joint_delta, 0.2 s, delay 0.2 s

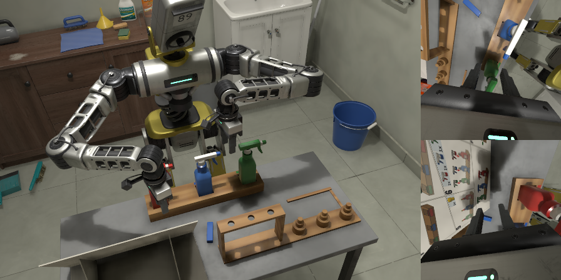R joints 76 42 -76 106 -99 97 -43, 431 -166 183, 0 0 -100, -97 -24 0, 34. L joints 93 35 -79 123 99 -99 7, 330 93 269, 1 -1 -100, -99 -14 -1, 44. Torso joints 418. Base. Camera 1187 -176 1101, -72 18 -67, 29 95 -6

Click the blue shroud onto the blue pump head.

R498501500502499498500500 L500715507525512481354500 B500500500
